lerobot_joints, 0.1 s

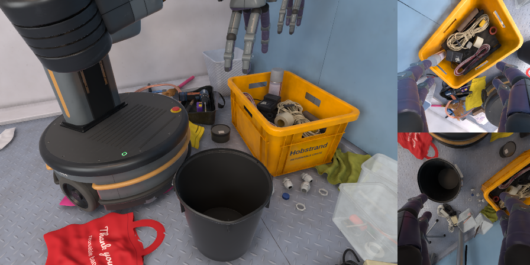R joints 73 27 -69 115 81 -108 -7, 534 21 568, 0 0 -100, 0 100 0, 151, tips 22 -87 176, 22 87 176, -22 87 176, -22 -87 176. L joints 50 80 -40 89 -97 100 -86, 561 506 558, 0 1 -100, -2 -100 -1, 139, tips 22 79 176, 22 -79 176, -22 -79 176, -22 79 176. Torso joints 180. Camera 708 -592 751, -40 73 -56, 89 45 -5
{"right_j1.pos": 73.4, "right_j2.pos": 27.4, "right_j3.pos": -69.1, "right_j4.pos": 114.8, "right_j5.pos": 81.4, "right_j6.pos": -107.8, "right_j7.pos": -6.7, "right_grip.pos": 100, "right_thumb_x.pos": 22.1, "right_thumb_y.pos": -87.4, "right_thumb_z.pos": 176.0, "right_index_x.pos": 22.1, "right_index_y.pos": 87.2, "right_index_z.pos": 176.1, "right_middle_x.pos": -22.1, "right_middle_y.pos": 87.2, "right_middle_z.pos": 176.1, "right_ring_x.pos": -22.1, "right_ring_y.pos": -87.2, "right_ring_z.pos": 176.1, "left_j1.pos": 49.5, "left_j2.pos": 80.0, "left_j3.pos": -40.0, "left_j4.pos": 88.7, "left_j5.pos": -97.4, "left_j6.pos": 99.9, "left_j7.pos": -86.1, "left_grip.pos": 92, "left_thumb_x.pos": 22.1, "left_thumb_y.pos": 79.0, "left_thumb_z.pos": 176.2, "left_index_x.pos": 22.1, "left_index_y.pos": -79.0, "left_index_z.pos": 176.3, "left_middle_x.pos": -22.1, "left_middle_y.pos": -79.0, "left_middle_z.pos": 176.3, "left_ring_x.pos": -22.1, "left_ring_y.pos": 79.0, "left_ring_z.pos": 176.3, "t1.pos": 179.8}

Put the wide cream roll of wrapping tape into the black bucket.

{"right_j1.pos": 78.1, "right_j2.pos": 35.8, "right_j3.pos": -73.0, "right_j4.pos": 118.5, "right_j5.pos": 86.0, "right_j6.pos": -103.2, "right_j7.pos": -9.2, "right_grip.pos": 100, "right_thumb_x.pos": 22.1, "right_thumb_y.pos": -87.4, "right_thumb_z.pos": 176.0, "right_index_x.pos": 22.1, "right_index_y.pos": 87.2, "right_index_z.pos": 176.1, "right_middle_x.pos": -22.1, "right_middle_y.pos": 87.2, "right_middle_z.pos": 176.1, "right_ring_x.pos": -22.1, "right_ring_y.pos": -87.2, "right_ring_z.pos": 176.1, "left_j1.pos": 47.3, "left_j2.pos": 78.6, "left_j3.pos": -41.9, "left_j4.pos": 90.5, "left_j5.pos": -100.2, "left_j6.pos": 95.5, "left_j7.pos": -87.8, "left_grip.pos": 81, "left_thumb_x.pos": 22.1, "left_thumb_y.pos": 72.0, "left_thumb_z.pos": 176.2, "left_index_x.pos": 22.1, "left_index_y.pos": -68.0, "left_index_z.pos": 176.3, "left_middle_x.pos": -22.1, "left_middle_y.pos": -68.0, "left_middle_z.pos": 176.3, "left_ring_x.pos": -22.1, "left_ring_y.pos": 68.0, "left_ring_z.pos": 176.3, "t1.pos": 180.6}
